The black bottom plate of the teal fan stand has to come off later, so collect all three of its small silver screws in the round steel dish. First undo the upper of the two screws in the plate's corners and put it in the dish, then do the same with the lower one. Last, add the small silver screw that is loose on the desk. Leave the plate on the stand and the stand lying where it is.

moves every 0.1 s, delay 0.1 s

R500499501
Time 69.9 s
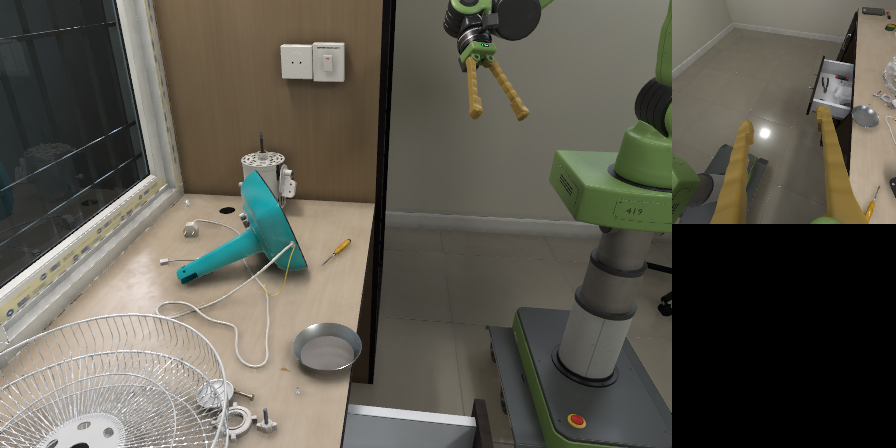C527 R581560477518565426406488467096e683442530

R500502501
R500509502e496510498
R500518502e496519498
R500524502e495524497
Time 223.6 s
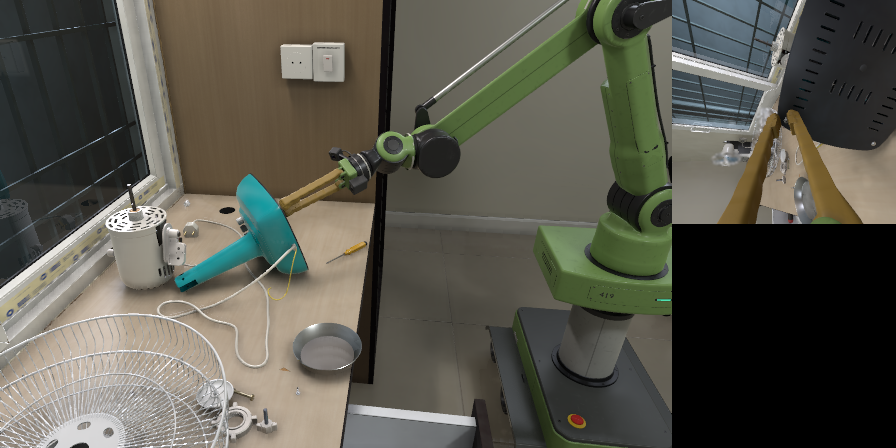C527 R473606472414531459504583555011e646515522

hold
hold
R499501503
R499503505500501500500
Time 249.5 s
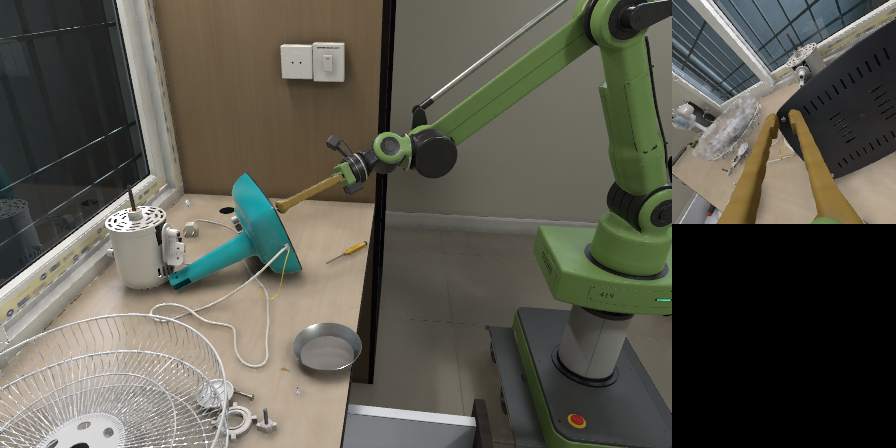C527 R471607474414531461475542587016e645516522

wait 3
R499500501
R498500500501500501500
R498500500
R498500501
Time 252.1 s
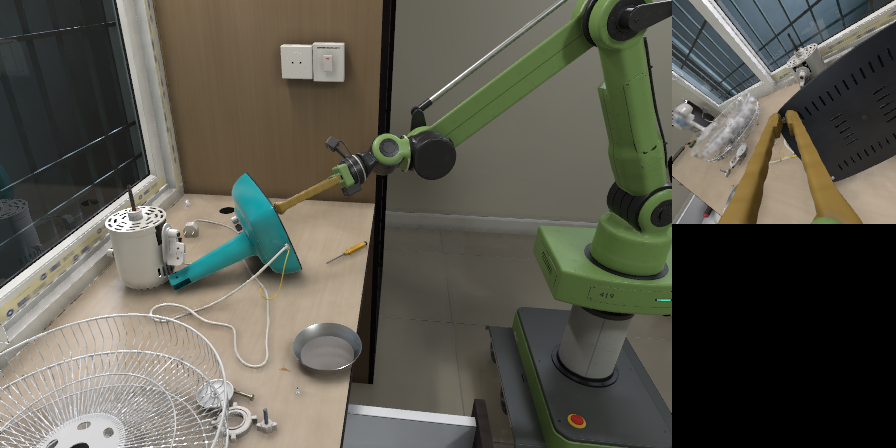C527 R470607473413531461475541588006e644516521

R500499502535487516500
R500499502543484520500
R501500501543484520500
R501500501543485520500
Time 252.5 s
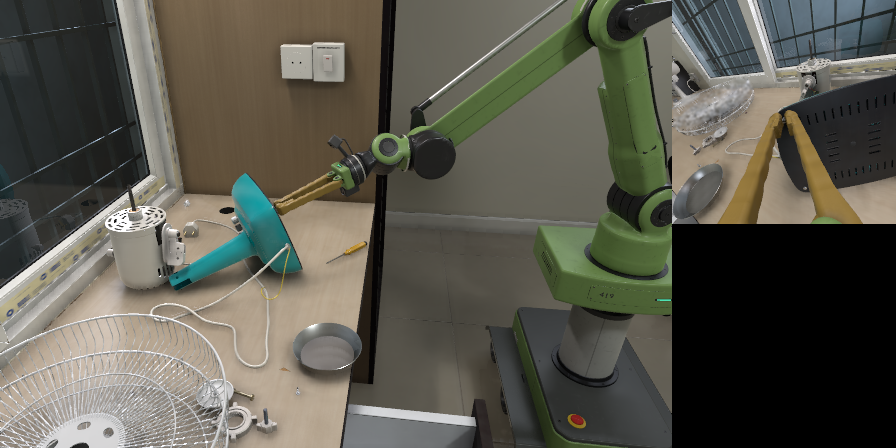C527 R470607473414531461458498591004e644516522

R500499502543485520500
R500499503543485520500
R500499503544485520500
R500499502544485520500
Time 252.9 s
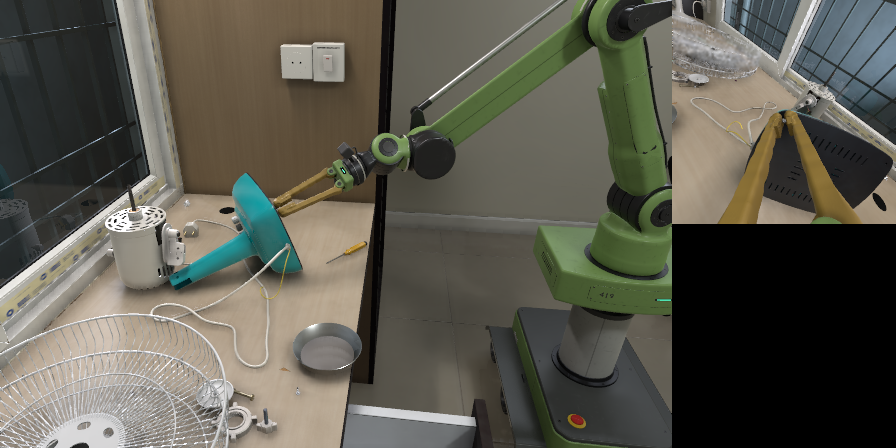C527 R470607473414531460450436558004e644516522

R500499502544484520500
R500499502544484520500
R500499502544484521500
R500499502543485521500
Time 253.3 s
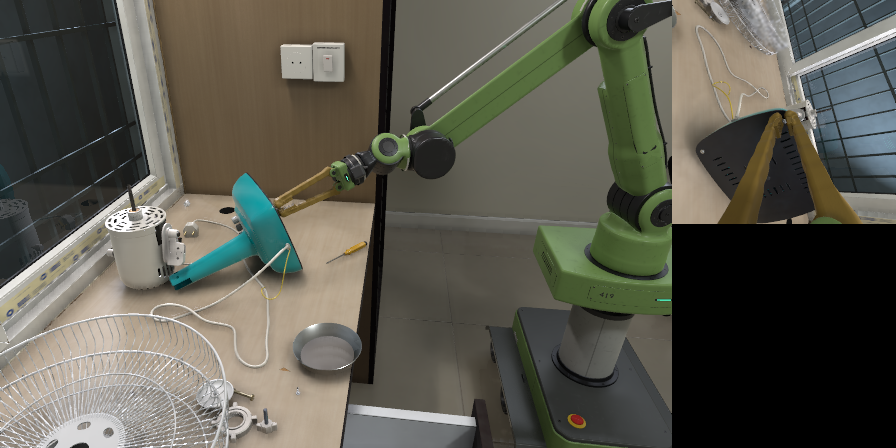C527 R470607473414532460467406496004e644516522

R500499502530490514500
R500499502513496506500
hold
hold
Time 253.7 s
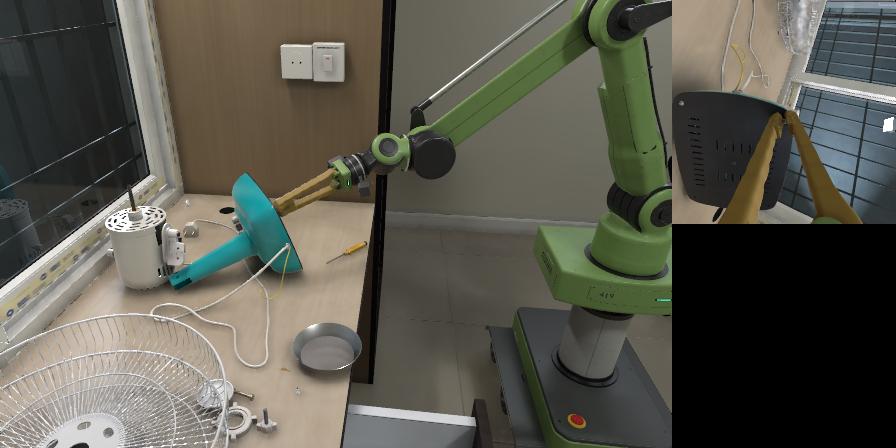C527 R470607473414532461489412454004e644516521

hold
R501499502518493509500
R501498502536487517500
R500498502543485520500
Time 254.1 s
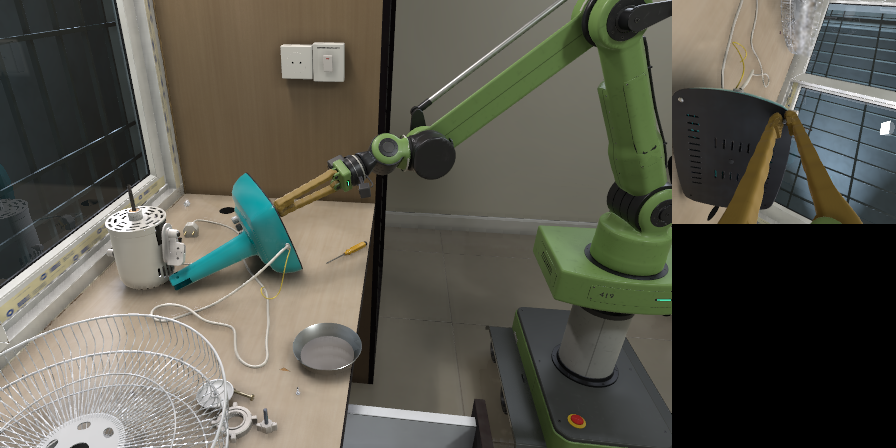C527 R470607473414531460494416446004e644516522

R500498501544485521500
R501498502545485521500
R501498502545484521500
R501498502545484520500
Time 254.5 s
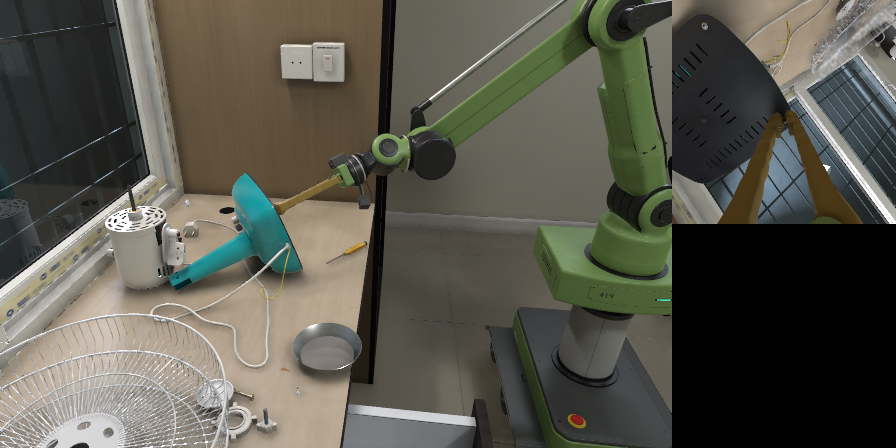C527 R470607473413531461528466410003e644516521

R500499502544484521500
R501499502544485521500
R500499502544485521500
R500498502544484521500
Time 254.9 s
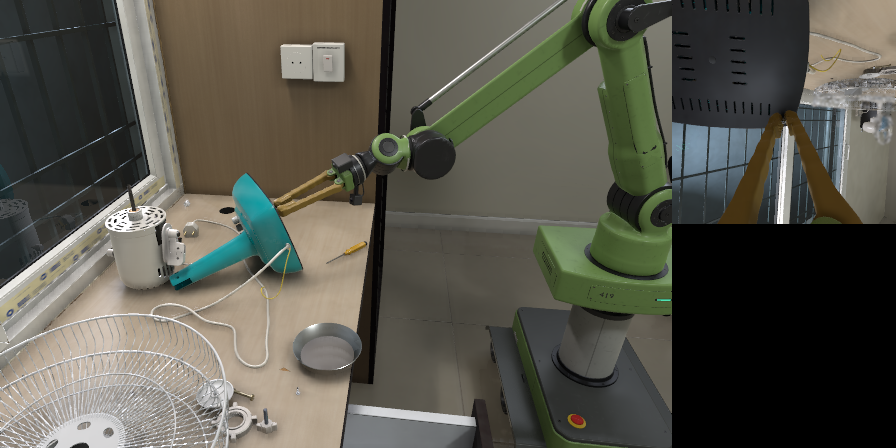C527 R470607473414531461549534420003e644516522

R500498502544484520500
R501499501543485520500
R501499501530490514500
R500498502513495507500
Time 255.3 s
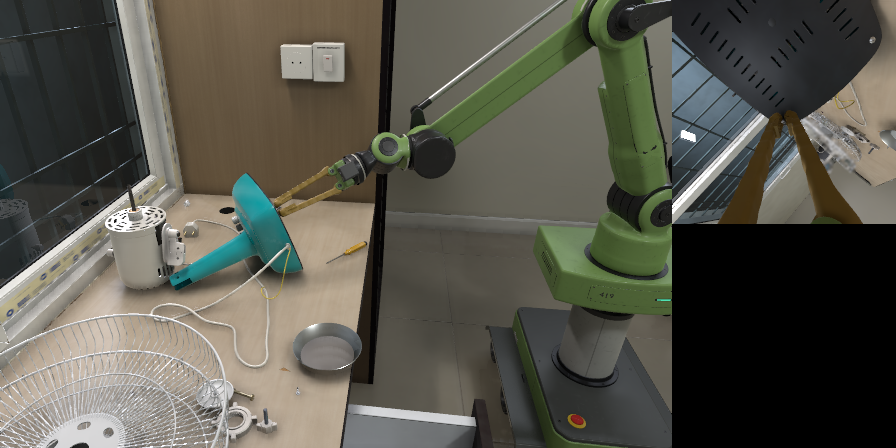C527 R470607473414532461545584470003e644516521

R500498502
hold
hold
hold
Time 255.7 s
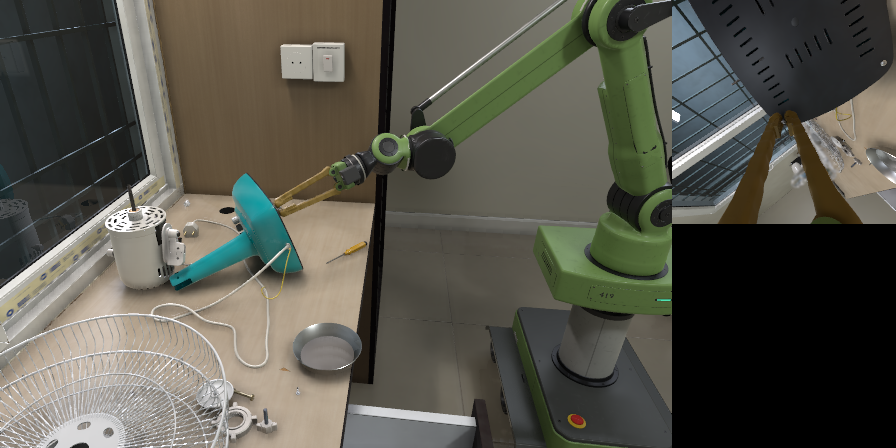C527 R470607473414531461541589482003e644516522

hold
R501498501
hold
hold
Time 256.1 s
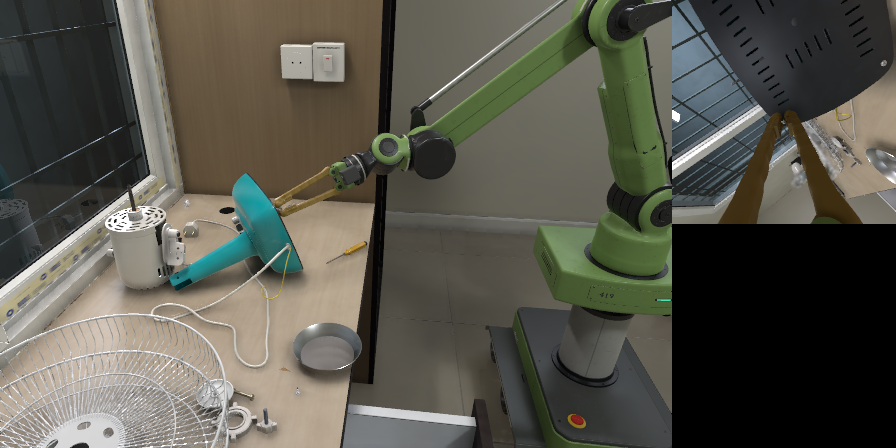C527 R470607473414531461541589482003e644516522

hold
R501498502515495507500
R501498502529490514500
R501498502536487517500
